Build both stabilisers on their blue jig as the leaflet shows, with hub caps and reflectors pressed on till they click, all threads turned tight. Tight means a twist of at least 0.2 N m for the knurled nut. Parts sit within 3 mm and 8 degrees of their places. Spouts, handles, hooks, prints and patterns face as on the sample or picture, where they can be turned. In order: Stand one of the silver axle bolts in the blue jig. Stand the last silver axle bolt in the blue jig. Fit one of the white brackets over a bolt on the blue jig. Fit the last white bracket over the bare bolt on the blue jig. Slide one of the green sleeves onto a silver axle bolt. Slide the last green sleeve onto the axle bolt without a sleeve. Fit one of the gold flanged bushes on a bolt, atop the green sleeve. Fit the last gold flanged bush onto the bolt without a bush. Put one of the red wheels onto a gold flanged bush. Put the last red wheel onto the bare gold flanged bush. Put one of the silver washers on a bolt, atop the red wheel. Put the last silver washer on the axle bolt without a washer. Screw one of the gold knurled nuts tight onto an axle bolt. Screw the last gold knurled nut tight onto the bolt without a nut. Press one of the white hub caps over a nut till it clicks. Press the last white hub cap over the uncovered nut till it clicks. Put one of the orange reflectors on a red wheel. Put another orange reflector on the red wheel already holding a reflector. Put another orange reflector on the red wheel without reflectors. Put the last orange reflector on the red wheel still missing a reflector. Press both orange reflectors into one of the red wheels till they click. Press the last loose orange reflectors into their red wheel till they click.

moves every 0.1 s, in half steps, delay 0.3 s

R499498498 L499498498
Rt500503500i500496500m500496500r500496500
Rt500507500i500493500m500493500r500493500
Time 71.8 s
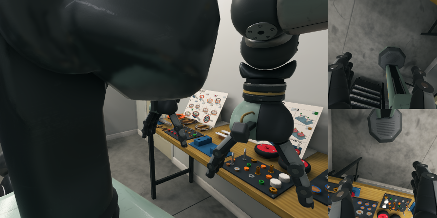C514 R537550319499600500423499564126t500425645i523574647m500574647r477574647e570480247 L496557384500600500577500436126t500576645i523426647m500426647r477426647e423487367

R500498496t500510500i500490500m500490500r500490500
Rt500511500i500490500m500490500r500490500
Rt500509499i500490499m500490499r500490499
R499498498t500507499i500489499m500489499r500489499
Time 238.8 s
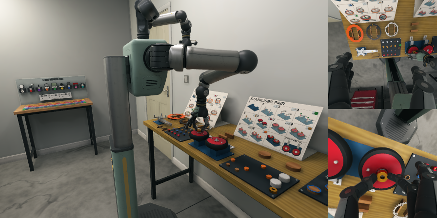C514 R550597504496600503428495569020t500480644i523578645m500518646r477578645e583498441 L539490586499600500535500406126t500576645i523426647m500426647r477426647e467420607

R498502498500604500500
R498500498500604500500t500507498m500488496e499506510
R498500498500604500500t500503499m500496499e502500512
R498502498500596500500t500499500m500501500e501492520
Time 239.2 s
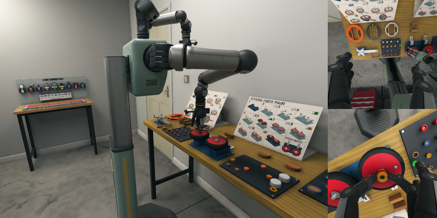C514 R550597504500600505496495600020t500480644i523578645m500518646r477578645e583497441 L539491586500600500535500406126t500576645i523426647m500426647r477426647e467420607

R498502498500560500500
R498500500500520500500t500499500
Rt500499500m500500499
Rt500497500m500502500
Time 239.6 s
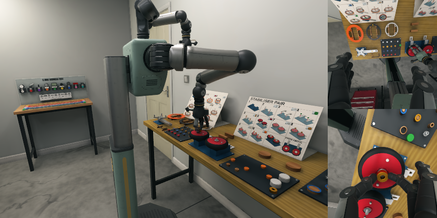C514 R550597504503600504563495578023t500479644i523578645m500520647r477578645e583497444 L539491586499600500535500406126t500576645i523426647m500426647r477426647e467420607

Rt500497500m500503500
Rt500497500
Rt500499500i500509495r500509495
Rt500499500i500514492r500514492
Ri500514492r500516491
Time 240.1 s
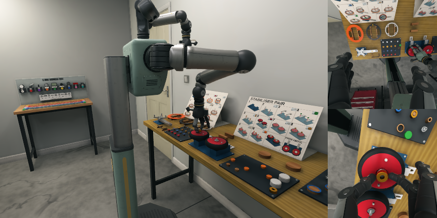C514 R550597505503600504566495575027t500477645i523578645m500521646r477578645e583497445 L539491586499600500535500406126t500576645i523426647m500426647r477426647e467420607

Ri500513491r500515490
Ri500512491r500511491
Rr500506495
R500498498500498500500i500506495
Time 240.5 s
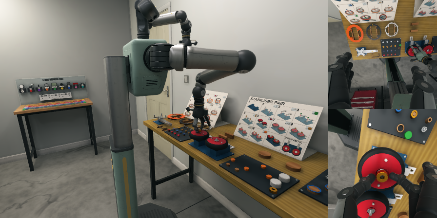C514 R550597505503600504566495575030t500475645i523591638m500523646r477593637e583497445 L539491586499600500535500406126t500576645i523426647m500426647r477426647e467420607

R500498498500486500500i500503497
R498498498500468500500r500504497
R498498498500438498500e502486498
R497496496500410498500
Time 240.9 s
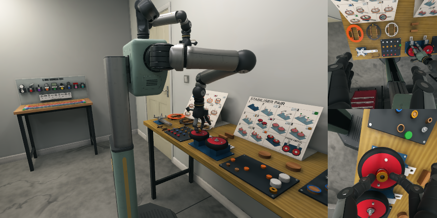C514 R550597505503600504565495576030t500475645i523601631m500523646r477599633e583497445 L539491586499600500535500406126t500576645i523426647m500426647r477426647e467420607

R498496498500396500500
R500498498498396502500e503486492
R500500498500396500500
R500500498500394500500e503480504
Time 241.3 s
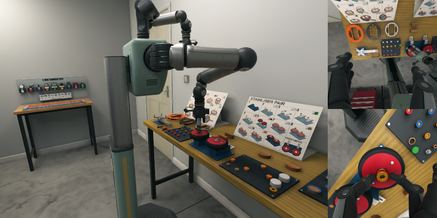C514 R550597504501600505517495598030t500475645i523602629m500523646r477602630e583495444 L539491586499600500535500406126t500576645i523426647m500426647r477426647e467420607

R498498498500394500500
R500498498500396500500
R498500500500396500500e501480518
R498498500500394500500
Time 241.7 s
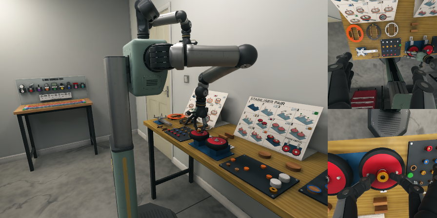C514 R551597504497600504442495581030t500475645i523602629m500523646r477602629e583492444 L539490586499600500535500406126t500576645i523426647m500426647r477426647e467420607

R498498500500394500500
R498498498500394500500
R498498498502398500500e497476525
R498498500502396500500
